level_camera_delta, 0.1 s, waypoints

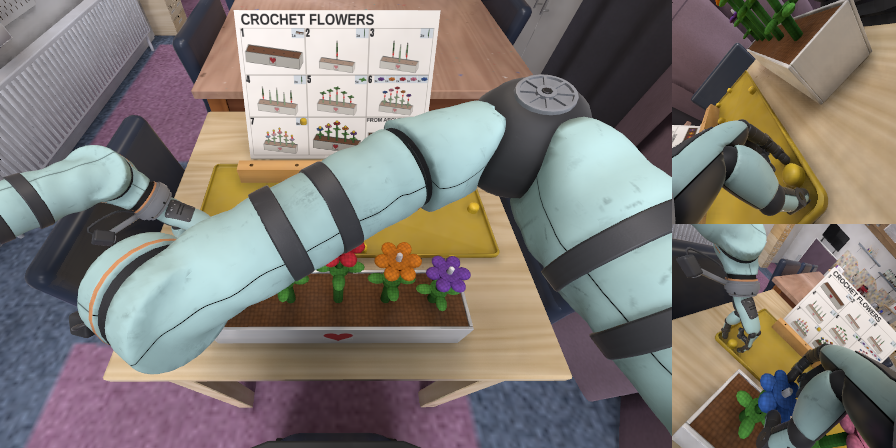R -140 369 179, -7 100 2, -1 -2 100, 24, tips 13 15 91, 13 65 91, 5 38 54. L -244 503 307, 0 100 -1, -100 0 0, 20, tips 12 -16 104, 13 -61 105, 5 -36 62. Base. Head 0 40. Camera 1251, 0 81 58, 100 0 0

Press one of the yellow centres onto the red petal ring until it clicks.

R500500500500500498485t500502499i500497499m500500500 L500500500500500500498t500498500i500499500m500500500 E500502
